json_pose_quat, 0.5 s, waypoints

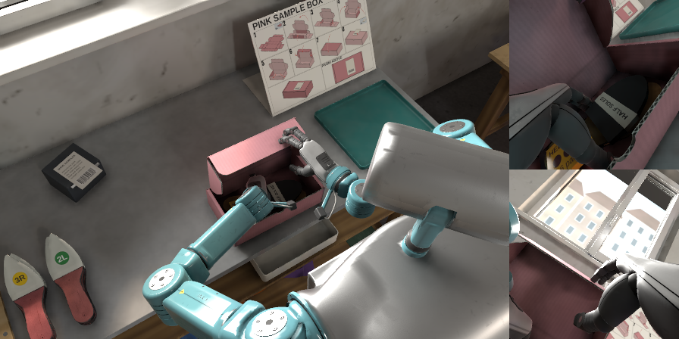R 486 -66 980, 75 20 -63, 65 -2 76, 63, tips 15 11 124, 21 85 125, 5 93 123. L 493 1 797, -3 -17 -99, -94 33 -3, 96, tips 16 7 123, 21 -104 125, 4 -104 125. Base. Camera -69 365 1931, 49 -29 -82, -51 -86 0
{"right": {"position": [0.486, -0.066, 0.980], "rotation": [0.228, 0.613, 0.664, 0.363], "gripper": 0.063, "thumb": [0.015, 0.011, 0.124], "index": [0.021, 0.085, 0.125], "middle": [0.005, 0.093, 0.123]}, "left": {"position": [0.493, 0.001, 0.797], "rotation": [0.060, 0.574, -0.814, 0.062], "gripper": 0.096, "thumb": [0.016, 0.007, 0.123], "index": [0.021, -0.104, 0.125], "middle": [0.004, -0.104, 0.125]}, "base": [0.000, 0.000, 0.000]}

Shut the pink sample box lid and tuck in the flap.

{"right": {"position": [0.479, -0.067, 0.977], "rotation": [0.158, 0.647, 0.685, 0.294], "gripper": 0.057, "index": [0.021, 0.083, 0.126], "middle": [0.004, 0.081, 0.125]}, "left": {"position": [0.490, 0.002, 0.825], "rotation": [0.066, 0.576, -0.813, 0.056], "gripper": 0.094, "thumb": [0.016, 0.005, 0.123], "index": [0.021, -0.105, 0.125], "middle": [0.003, -0.103, 0.127]}}
